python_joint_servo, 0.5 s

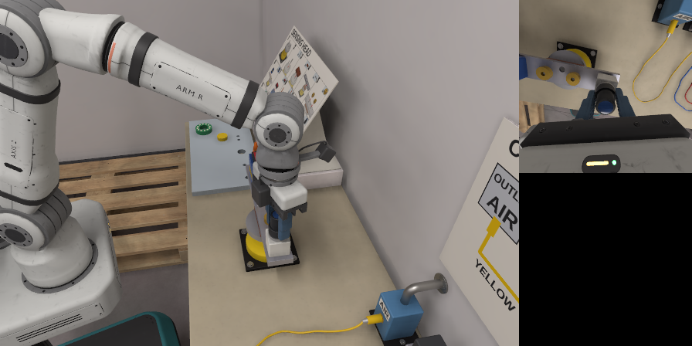R joints 32 17 97 0 65 146, 490 -270 166, 0 0 -100, 3 -100 0, 34. Torso joints 433. Camera 267 -688 673, 32 71 -63, 91 -42 -2
arm.servo_j([0.560, 0.298, 1.700, -0.002, 1.138, 2.548])
arm.gripper.move(0.034)
torso.move(0.433)

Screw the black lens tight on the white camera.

arm.servo_j([0.562, 0.303, 1.694, 0.002, 1.148, 2.923])
arm.gripper.move(0.045)
